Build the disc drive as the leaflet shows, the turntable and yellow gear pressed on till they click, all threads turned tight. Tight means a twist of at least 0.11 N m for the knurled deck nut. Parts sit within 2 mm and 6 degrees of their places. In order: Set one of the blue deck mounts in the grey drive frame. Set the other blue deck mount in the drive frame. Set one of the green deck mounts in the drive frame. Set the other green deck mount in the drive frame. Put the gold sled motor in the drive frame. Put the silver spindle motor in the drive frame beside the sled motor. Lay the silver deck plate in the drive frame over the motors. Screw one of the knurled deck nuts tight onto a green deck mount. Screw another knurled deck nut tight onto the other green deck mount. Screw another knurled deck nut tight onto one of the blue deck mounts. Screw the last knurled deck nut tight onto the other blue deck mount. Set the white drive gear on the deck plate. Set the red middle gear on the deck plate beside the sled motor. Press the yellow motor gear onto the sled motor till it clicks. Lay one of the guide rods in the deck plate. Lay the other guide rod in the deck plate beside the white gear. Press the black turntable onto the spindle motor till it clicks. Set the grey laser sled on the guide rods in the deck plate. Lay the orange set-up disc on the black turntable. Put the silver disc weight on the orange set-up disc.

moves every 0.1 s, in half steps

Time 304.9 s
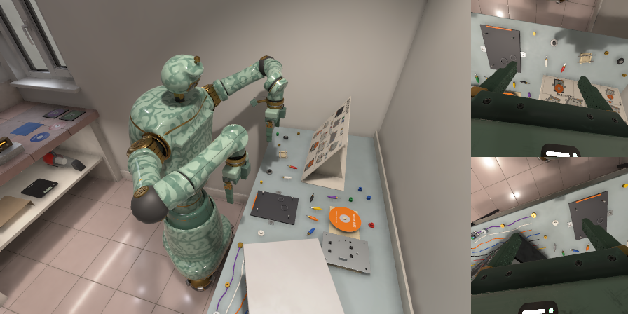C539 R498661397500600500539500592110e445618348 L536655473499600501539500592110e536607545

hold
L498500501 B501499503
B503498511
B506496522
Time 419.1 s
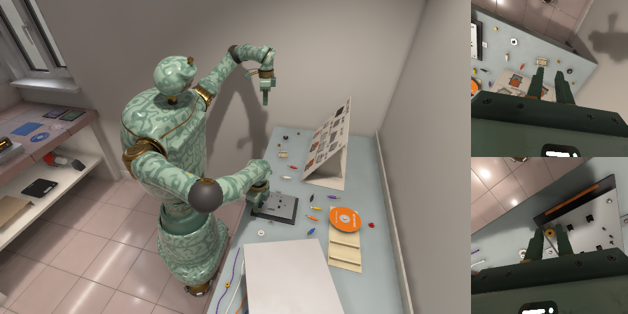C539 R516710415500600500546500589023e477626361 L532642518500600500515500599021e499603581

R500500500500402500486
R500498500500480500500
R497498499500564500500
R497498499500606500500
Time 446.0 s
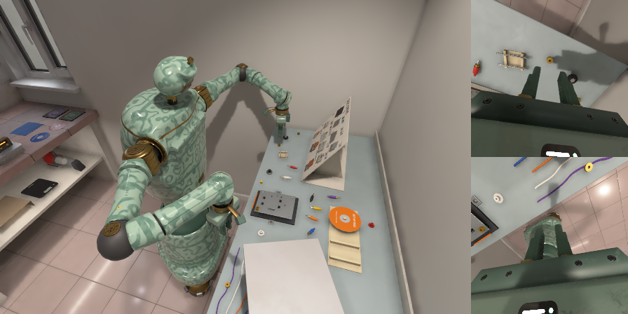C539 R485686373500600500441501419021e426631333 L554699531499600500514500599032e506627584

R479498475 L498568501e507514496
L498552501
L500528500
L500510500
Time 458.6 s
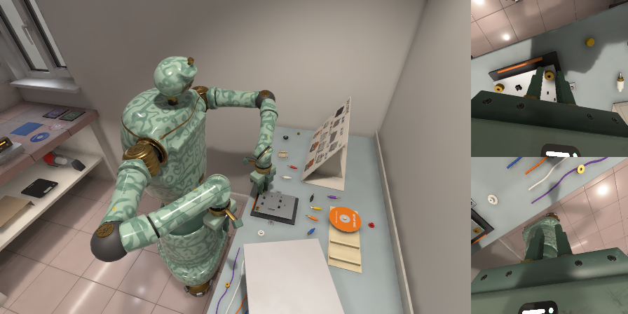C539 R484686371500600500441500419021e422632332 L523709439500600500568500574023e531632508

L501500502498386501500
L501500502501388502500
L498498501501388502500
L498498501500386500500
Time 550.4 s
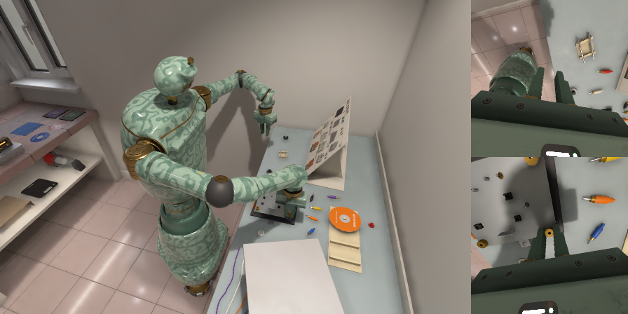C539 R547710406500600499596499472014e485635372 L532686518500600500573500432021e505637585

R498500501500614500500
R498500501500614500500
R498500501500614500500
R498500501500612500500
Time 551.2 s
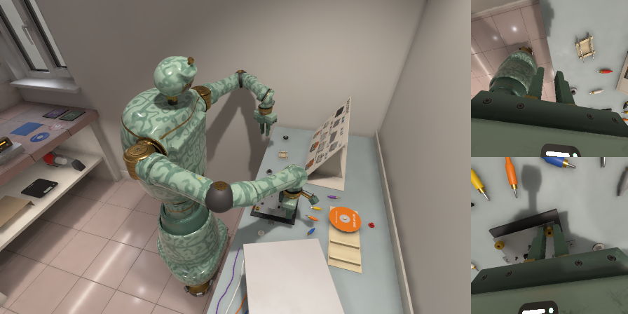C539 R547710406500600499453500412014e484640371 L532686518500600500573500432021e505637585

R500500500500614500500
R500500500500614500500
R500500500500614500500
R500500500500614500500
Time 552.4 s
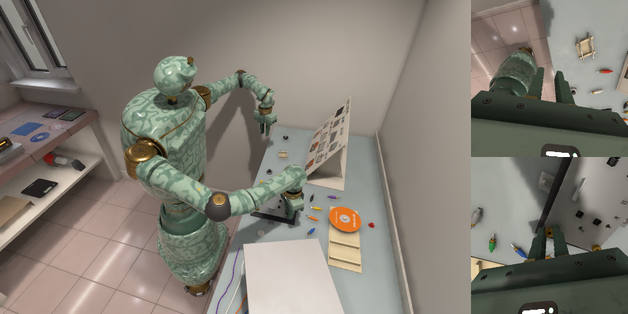C539 R547710406500600500469500595014e483651372 L532686518500600500573500432021e505637585

hold
hold
R500500500500454500510
R500500500500408500509
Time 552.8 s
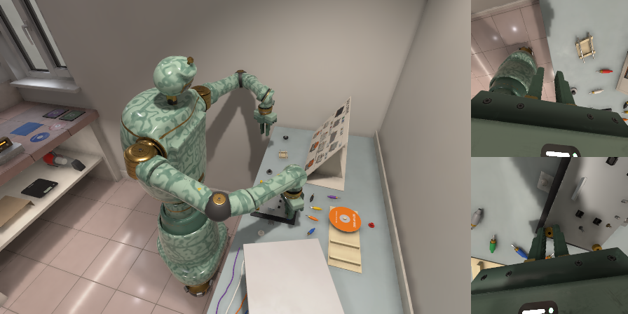C539 R547710406500600500462500593022e483650372 L532686518500600500573500432021e505637585

R500500500500388500500
R498498501502386499500
R498498501502386499500
R498500501500386500500
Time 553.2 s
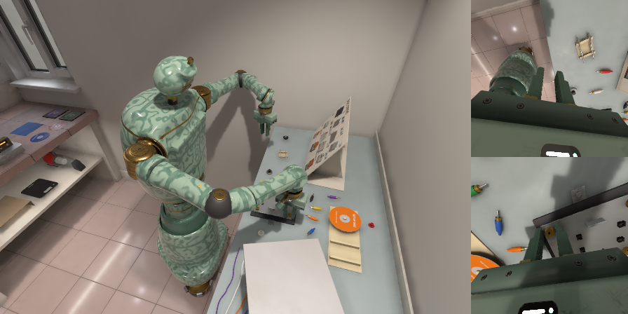C539 R547710406500600500406500535023e483646371 L532686518500600500573500432021e505637585

R500498500499386498500
R500498500500386500500
R499498498500386500500
R498500501500386500500
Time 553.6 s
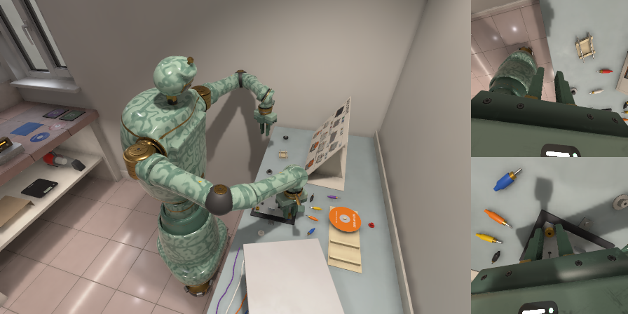C539 R547710406500600500411500454023e484643372 L532686518500600500573500432021e505637585

R498498501500388500500
R498498501500388500500
R500498500502386499500
R500498500502386499500
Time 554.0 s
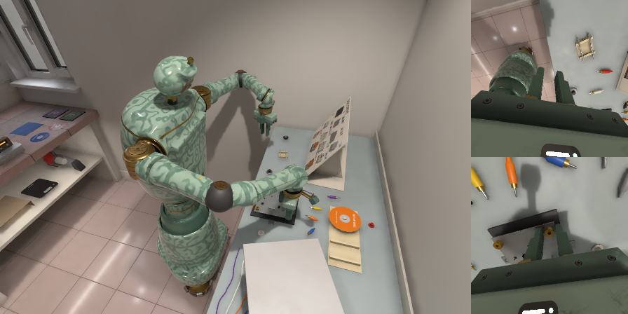C539 R547710406500600500475500403023e485639372 L532686518500600500573500432021e505637585

R498500501500386500500
R498498501500386500500
R498498501500386500500
R500500500500386500500
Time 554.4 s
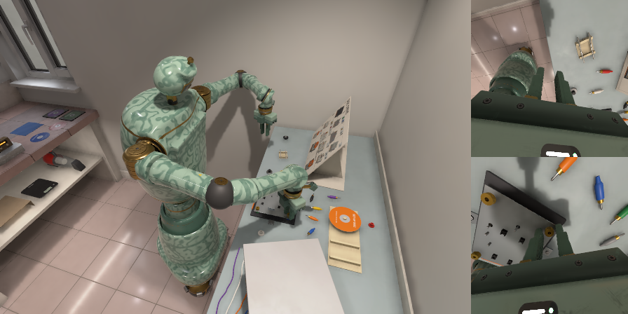C539 R547710405500600499555499416023e485637372 L532686518500600500573500432021e505637585

R500500500502386499500
R500498500502388499500
R498498501500388500500
R498498501500386500500
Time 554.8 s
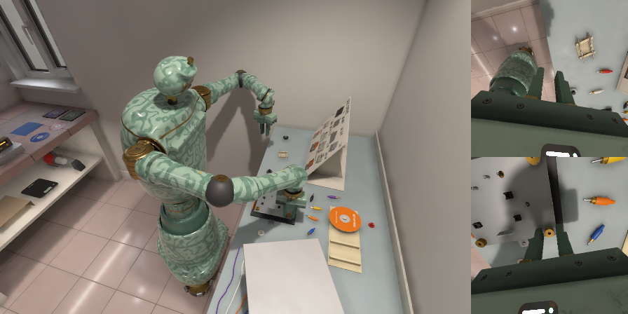C539 R547710406500600499599500484023e485634373 L532686518500600500573500432021e505637585

R500498500500386500500
R500500500500402500486
R499500498500480500500
R500500500500562500500
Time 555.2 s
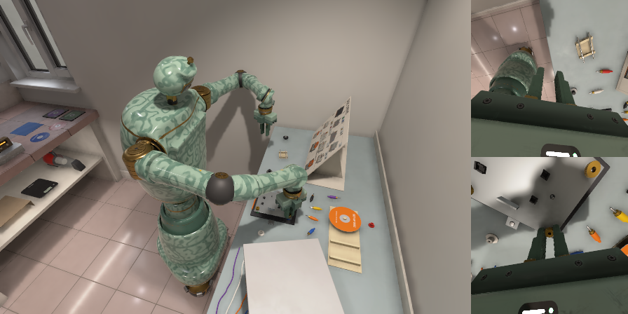C539 R547710406500600499592500539014e486633373 L532686518500600500573500432021e505637585

R500500500500606500500
R500500500500614500500
R499500498500614500500
R497500499500614500500
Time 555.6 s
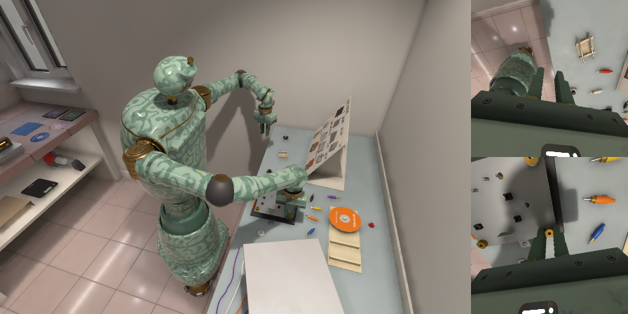C539 R547710406500600499592500462014e485635373 L532686518500600500573500432021e505637585

R497500499500614500500e496516493
R498500501500614500500
R498500501500614500500
R498500501500614500500
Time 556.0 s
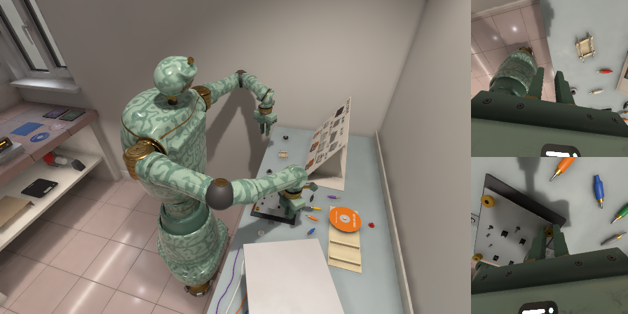C539 R547710406500600500533500406014e485638372 L532686518500600500573500432021e505637585

R498500501500612500500
R498500501500612500500
R498500501500614500500
R498500501501614502500
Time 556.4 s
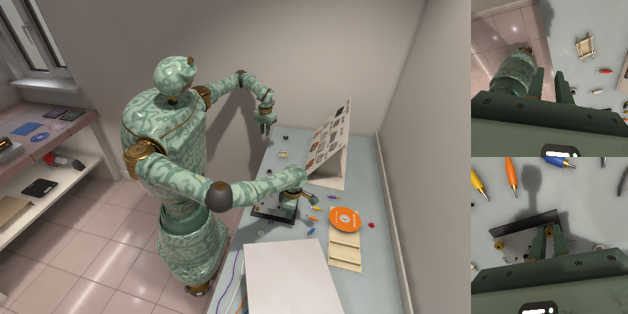C539 R547710406501600500453500412014e484640371 L532686518500600500573500432021e505637585

R498500501501614502500
R498500501500614500500
R498500501500614500500
R498500501500614500500
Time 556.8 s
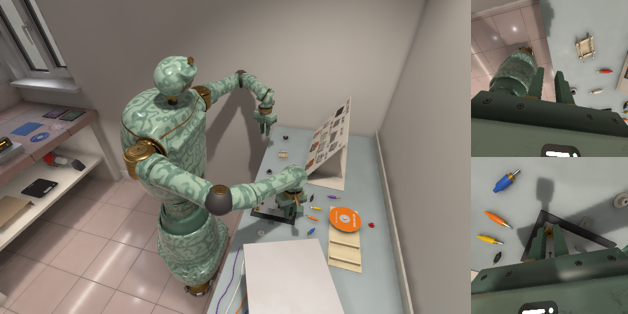C539 R547710406500600500403500476014e484643371 L532686518500600500573500432021e505637585

R498500501500614500500
R500500500500612500500e497524503
R500500500500612500500
R500500500500614500500
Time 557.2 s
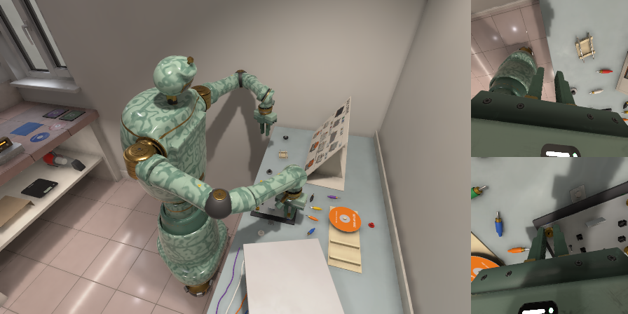C539 R547710406501600499417501555014e483647371 L532686518500600500573500432021e505636585

R500500500500614500500
R500500500500606500500
R500500500502568499500
hold
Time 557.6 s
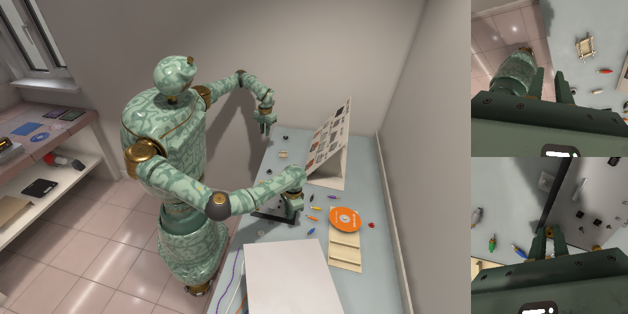C539 R547710406500600499472501596014e483651372 L532686518500600500573500432021e505636585

R500500500500504500500
hold
R500500500500492500510
R500500500500454500509
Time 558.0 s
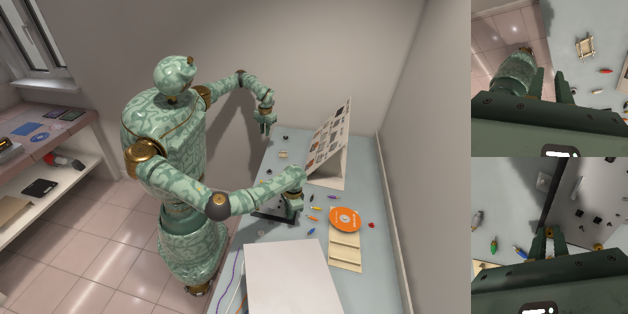C539 R547710406500600500472501596022e483651372 L532686518500600500573500432021e505636585

R500500500500412500500
R500498500500390500500
R498498501500386500500
R498498501500386500500
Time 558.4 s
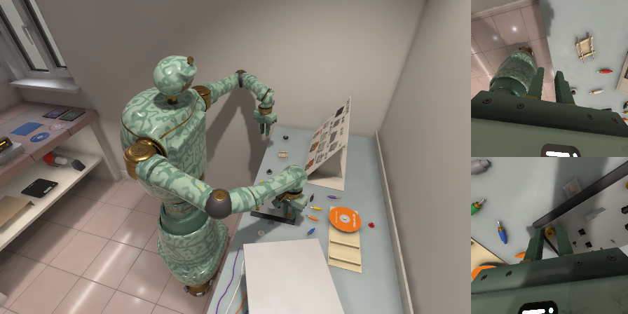C539 R547710406500600500415500553023e483647372 L532686518500600500573500432021e505636585

R498500501500386500500
R500498500502386499500
R498498501502386499500
R499498498500388500500
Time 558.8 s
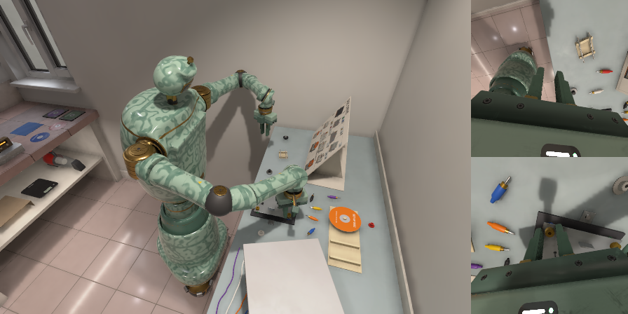C539 R547710406500600500401500483023e484643371 L532686518500600500573500432021e505636585

R500500500500388500500
R498498501500386500500
R498498501499386498500
R498498501500386500500
